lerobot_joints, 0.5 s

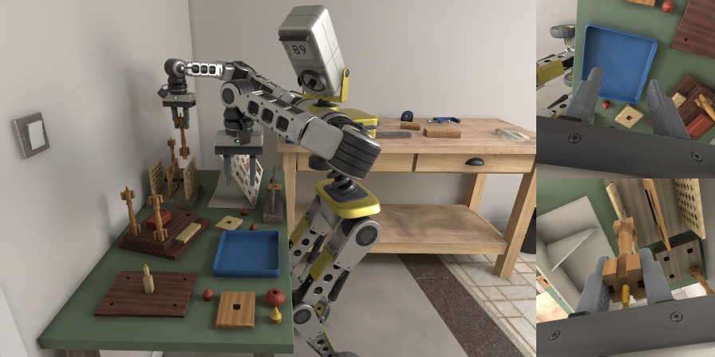R joints 124 38 -113 76 -65 97 -32, 505 -253 322, 0 -1 -100, 91 -42 0, 29. L joints 115 65 -90 112 -71 108 -56, 371 289 306, 0 1 -100, 96 -26 0, 46. Torso joints 368. Base. Camera 490 1050 633, -22 -89 -39, -97 24 0
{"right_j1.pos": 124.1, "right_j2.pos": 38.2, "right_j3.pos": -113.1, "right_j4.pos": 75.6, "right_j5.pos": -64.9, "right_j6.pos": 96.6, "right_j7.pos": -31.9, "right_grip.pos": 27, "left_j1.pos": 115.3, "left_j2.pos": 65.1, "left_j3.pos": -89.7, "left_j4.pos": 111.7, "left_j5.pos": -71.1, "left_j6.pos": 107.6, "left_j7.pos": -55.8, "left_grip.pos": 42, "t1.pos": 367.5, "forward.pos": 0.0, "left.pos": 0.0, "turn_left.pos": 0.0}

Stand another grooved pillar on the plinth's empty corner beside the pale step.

{"right_j1.pos": 119.3, "right_j2.pos": 22.0, "right_j3.pos": -111.4, "right_j4.pos": 73.7, "right_j5.pos": -61.6, "right_j6.pos": 89.5, "right_j7.pos": -14.2, "right_grip.pos": 18, "left_j1.pos": 115.4, "left_j2.pos": 65.1, "left_j3.pos": -89.7, "left_j4.pos": 111.7, "left_j5.pos": -71.1, "left_j6.pos": 107.6, "left_j7.pos": -55.8, "left_grip.pos": 42, "t1.pos": 367.4, "forward.pos": 0.0, "left.pos": -0.1, "turn_left.pos": 0.0}
